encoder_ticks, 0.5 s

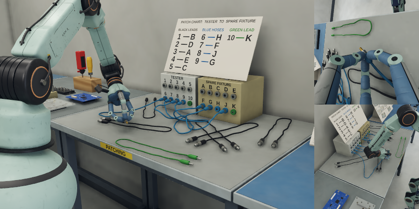R joints -28 44 95 -30 83 -16, 363 82 52, -34 -71 -62, 28 55 -79, 7, tips 0 -11 146, 11 3 144, -12 3 144. Torso joints 272. Base. Camera -370 -846 415, 67 69 -26, 71 -70 -4
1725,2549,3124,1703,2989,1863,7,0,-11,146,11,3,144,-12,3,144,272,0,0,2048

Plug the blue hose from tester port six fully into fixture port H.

1761,2371,3217,1679,2890,1725,0,0,-11,146,-2,1,138,1,1,138,272,0,0,2048
